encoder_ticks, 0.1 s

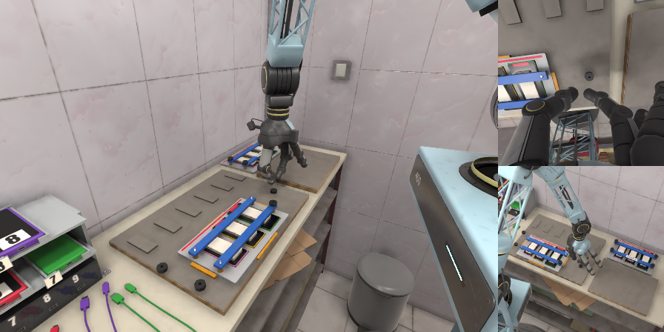R joints 11 32 -21 130 30 23 52, 481 -238 92, -1 1 -100, -34 -94 0, 8, tips 0 -17 176, 30 125 156, 0 15 178, -30 118 163. Torso joints 480. Camera 309 418 447, 33 -84 -43, -93 -37 1
2172,2417,1804,3524,2392,2312,2644,8,0,-17,176,30,125,156,0,15,178,-30,118,163,480

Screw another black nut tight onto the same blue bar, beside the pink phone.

2214,2418,1841,3512,2342,2303,2526,8,0,-17,175,30,125,157,0,14,177,-30,122,160,480
